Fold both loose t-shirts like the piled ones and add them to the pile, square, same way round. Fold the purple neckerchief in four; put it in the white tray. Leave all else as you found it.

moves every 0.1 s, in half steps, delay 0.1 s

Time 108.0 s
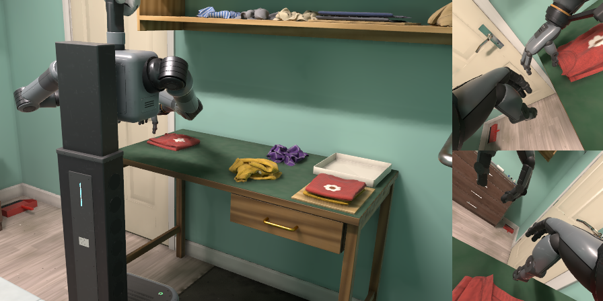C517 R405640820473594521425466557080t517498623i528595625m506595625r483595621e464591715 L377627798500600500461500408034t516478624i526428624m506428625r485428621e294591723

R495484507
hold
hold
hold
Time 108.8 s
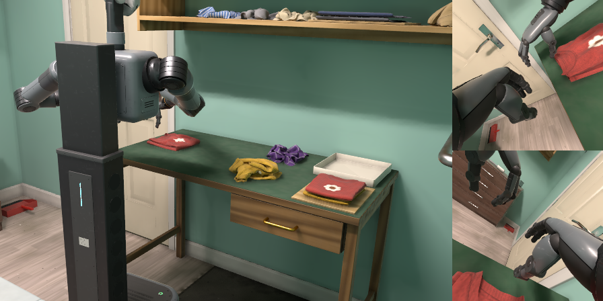C517 R411634821475595518423469557067t517505624i527588625m506589625r484589621e466588717 L377627798500600500461500408034t516478624i526428624m506428625r485428621e294591723

R555486501495494493500t500503500i500498500m500499500
R555488501495496493500t501512499i500494499m500497499r501494500
R555488499494496491500t500502500i500496500m500496500r500497500
R557488501494496491500t500503500r500497500
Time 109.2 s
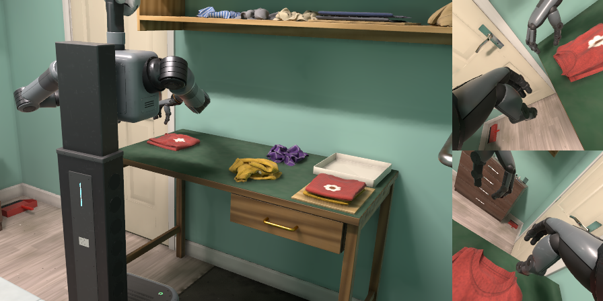C517 R423631821480597514420476555048t517516623i527579624m506582624r485580621e472585717 L377627798500600500461500408034t516478624i526428624m506428625r485428621e294591723

R555488501495496493500t500506500i500496500m500498500
R555488499495494493500t501518497i499490499m500496499
R555490497494494491500t500499500i500501500m500499500
R556490497494496491500e529476500
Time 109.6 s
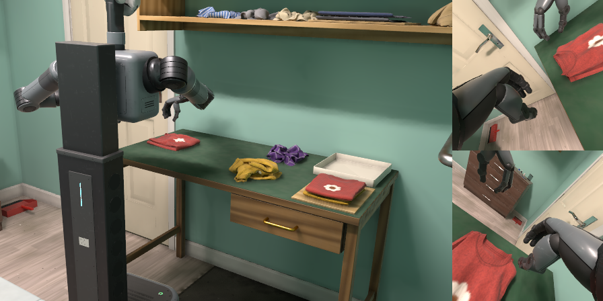C517 R436628820485598509417483552031t518527622i526571624m506577624r485578621e475581718 L377627798500600500461500408034t516478624i526428624m506428625r485428621e294591723

R557494491494494491500
R557496489494492489500m500501500
R556500485494490489500
R556500483494490489500
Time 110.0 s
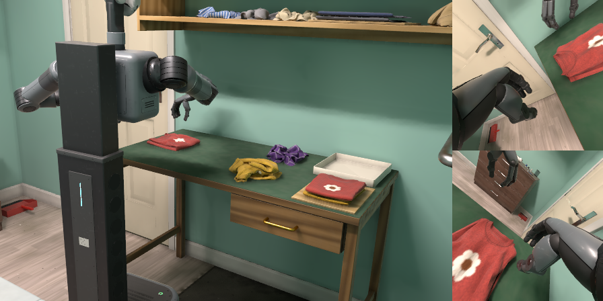C517 R449627818492600505413491549044t517517623i526577625m506577624r485578621e480576719 L377626798500600500461500408034t516478624i526428624m506428625r485428621e294591723

R555500481494490489500
R554502483494492489500
R533502489
R509502496497498496500
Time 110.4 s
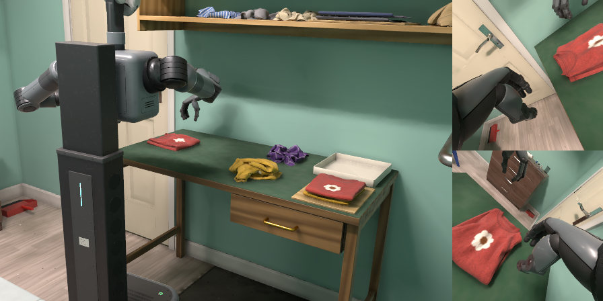C517 R461627813499600501410499543044t517517623i526577625m506578624r485578621e483573718 L377626798500600500461500408034t516478624i526428624m506428625r485428621e294591723

hold
hold
hold
R500500502 L500502500 B500500501
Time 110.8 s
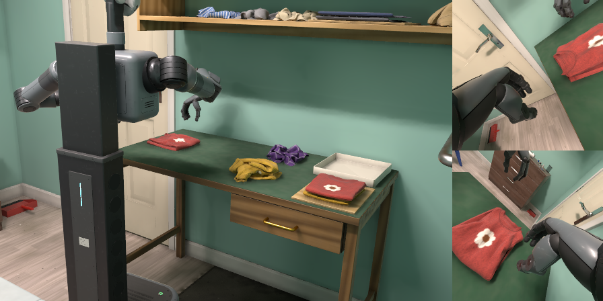C517 R461627813500600500410500543044t517517623i526577625m506578624r485578621e483573719 L377627798500600500461500408034t516478624i526428624m506428625r485428621e294591723

R502500500 B500500502
R502502500500502500500 L502502502 B500500504
R504502499 L502502502500502500500 B500500506
R504502499 L502502502 B500500508
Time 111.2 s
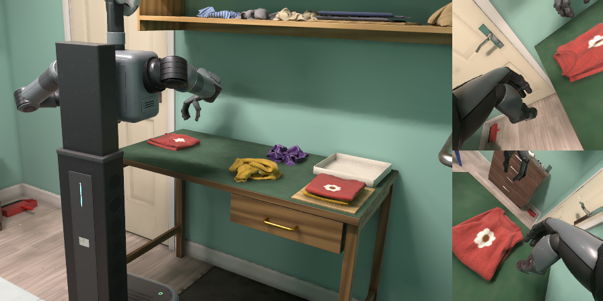C517 R461627813500600500410500543044t517517623i526577625m506578624r485578621e484573719 L377627798500600500461500408034t516478624i526428624m506428625r485428621e294591723

R505502497500502500500 L505502503 B500500509
R511502496 L509502502500502500500 B500500511
R517502493500504500500 L513502502498504500500 B500500512
R519500492500504500500 L517502503498504500500 B500500513
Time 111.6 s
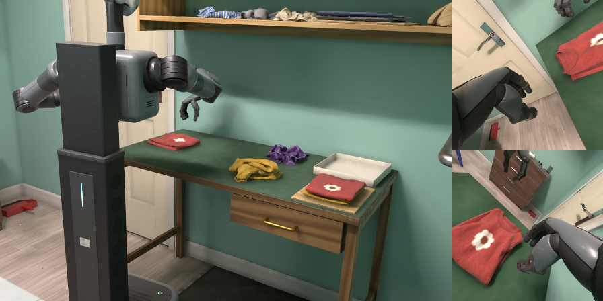C517 R459627814500600500409500541044t517517623i526577625m506578624r485578621e484574720 L375627798500600500462500407034t516478624i526428624m506428625r485428621e293591721

R523500491500504500500 L521500504500504500500 B500500514
R526502489500504500500 L523500504502506500500 B500500515
R528502488500506500500 L523502504500506500500 B500500517
R528502486500506500500 L525502505500506498500 B500500518
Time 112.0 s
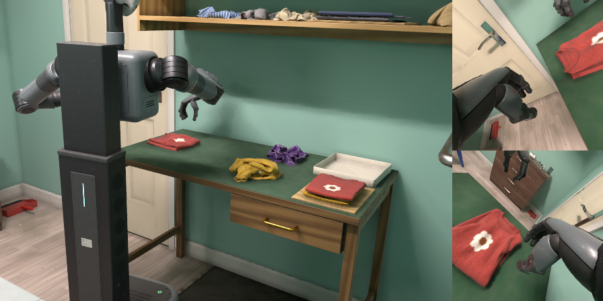C517 R458627815500600500409500541044t517517623i526577625m506578624r485578621e486576720 L374626798499600500463500407034t516478624i526428624m506428625r485428621e293592721

R532502485500506500500 L527502505500506498500 B500500519
R536500485500508500500 L529502504500508500500 B500500520
R538500484500508500500 L532500506500508500500 B500500521
R540502484500508498500e537502472 L536502505500508500500 B500500522
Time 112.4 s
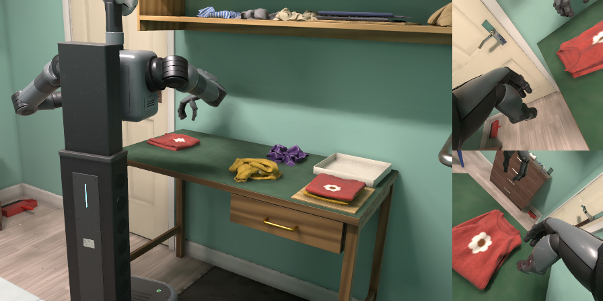C517 R457627815500600500408500540044t517517623i526577625m506578624r485578621e488578721 L373626798500600500463500407034t516478624i526428624m506428625r485428621e292594720

R541502482500508498500 L536502505500508500500 B500500523
R543500481500508500500 L538502507500508500500 B500500523
R545502481498508500500 L540502506500508498500 B500500524
R547502480498508500500 L540502506500510498500 B500500524
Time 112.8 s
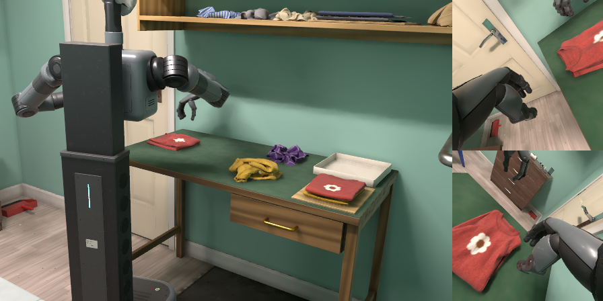C517 R456627816500600500408500540044t517517623i526577625m506578624r485578621e492579722 L372627798500600500464500407034t516478624i526428624m506428625r485428621e293595719

R547502478500510500500 L542502506500510500500 B500500524
R549500478500510500500 L542500506500510500500 B500500524
R549500478500510500500 L544500507500510500500 B500500525
R549500478500510500500 L542502508500510500500 B500500526
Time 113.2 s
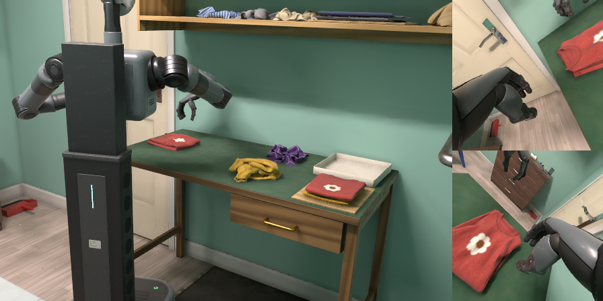C517 R456627816500600500408500539044t517517623i526577625m506578624r485578621e494580723 L372627798500600500464499407034t516478624i526428624m506428625r485428621e293597718

R549502478500510500500 L542502508502508500500 B500500525
R551502480500508500500 L544502505502508498500 B500500525
R551502478500510500500 L546500507500510498500 B500500524
R551502478498510500500 L544502507500510500500 B500500524
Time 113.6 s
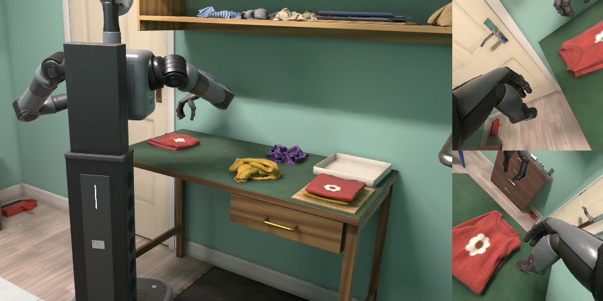C517 R455627816500600501408500539044t517517623i526577625m506578624r485578621e497581723 L371627797500600500465500406034t516478624i526428624m506428625r485428621e295599717

R551500480498510500500 L544502507500510500500 B500500523
R549500480500508498500e536490466 L542502506500510500500 B500500524
R547502478500508498500e536492464 L542500506500510500500 B500500523
R545502479500510500500 L540500506500510500500 B500500522
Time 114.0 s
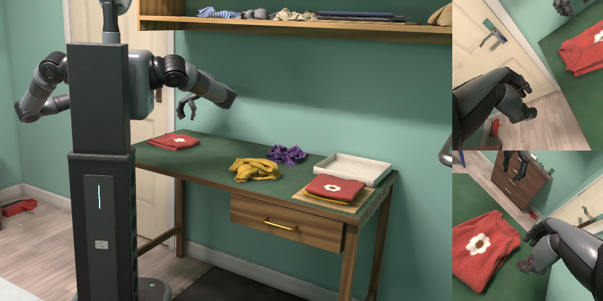C517 R455627816501600500408500539044t517517623i526577625m506578624r485578621e500581724 L372627798500600500464500407034t516478624i526428624m506428625r485428621e296601716

R545500481500510500500 L540502506500508498500 B500500521
R547500480500508500500 L540502506500508498500e524498528 B500500520
R543502481500508500500 L538502505500508500500 B500500519
R539502482500508500500 L536500505500508500500 B500500517
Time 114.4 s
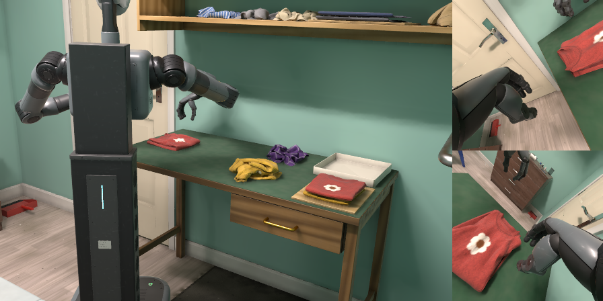C517 R456627816500600501408500540044t517517623i526577625m506578624r485578621e502580724 L372627798500600500464500407034t516478624i526428624m506428625r485428621e297601716

R537502482498508500500 L534502505500508500500 B500500517
R536500485498506500500 L532502506502508500500 B500500516
R534502485500506498500 L529500504502508500500 B500500515
R530500486500506498500 L525502503500506500500 B500500513
